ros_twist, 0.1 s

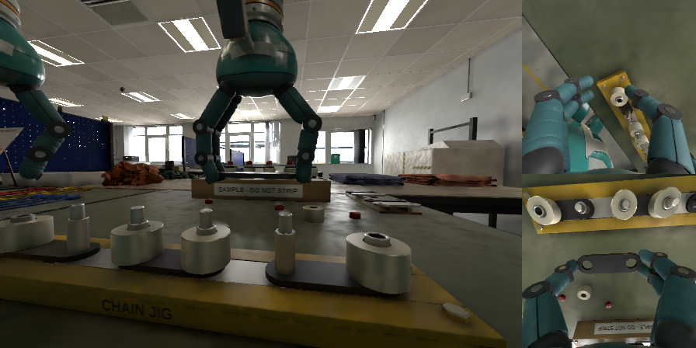R 398 13 97, 1 0 -100, 14 99 0, 85, tips 0 -53 146, 12 49 147, -12 49 147. L 364 291 101, 1 1 -100, 80 -60 0, 44, tips 0 31 146, 12 -30 147, -12 -30 147. Base. Camera 184 2 101, 100 3 -5, 3 -100 0

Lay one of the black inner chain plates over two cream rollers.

right_twist: {linear: {x: -0.144, y: 0.156, z: -0.017}, angular: {x: 0.00, y: 0.00, z: 0.00}}
right_gripper: {position: 0.070}
right_thumb: {thumb_x: 0.000, thumb_y: 0.000, thumb_z: 0.000}
right_index: {index_x: 0.000, index_y: 0.000, index_z: 0.000}
right_middle: {middle_x: 0.000, middle_y: 0.000, middle_z: 0.000}
left_twist: {linear: {x: 0.000, y: 0.000, z: 0.000}, angular: {x: 0.00, y: 0.00, z: 0.00}}
left_gripper: {position: 0.045}
left_thumb: {thumb_x: 0.000, thumb_y: 0.000, thumb_z: 0.000}
left_index: {index_x: 0.000, index_y: 0.000, index_z: 0.000}
left_middle: {middle_x: 0.000, middle_y: 0.000, middle_z: 0.000}
cmd_vel: {linear: {x: 0.000, y: 0.000}, angular: {z: 0.00}}
